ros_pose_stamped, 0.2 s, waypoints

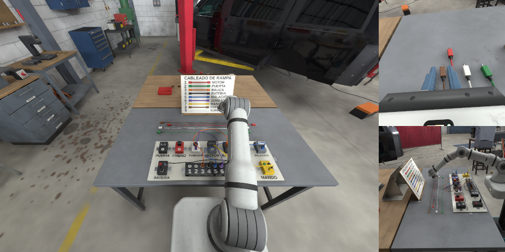R 736 -286 877, -1 -84 -54, -100 1 0, 24. Base. Head 0 46. Camera 5 150 1561, 70 0 -72, 0 -100 0
pose: {position: {x: 0.7364, y: -0.2859, z: 0.8767}, orientation: {x: 0.619, y: -0.624, z: 0.335, w: 0.340}}
gripper: {position: 0.0238}
base: {forward: 0.0000, left: 0.0000, turn_left: 0.000}
head: {pan: -0.001, tilt: 0.801}

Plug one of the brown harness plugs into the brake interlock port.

pose: {position: {x: 0.7365, y: -0.2909, z: 0.8624}, orientation: {x: 0.624, y: -0.618, z: 0.338, w: 0.337}}
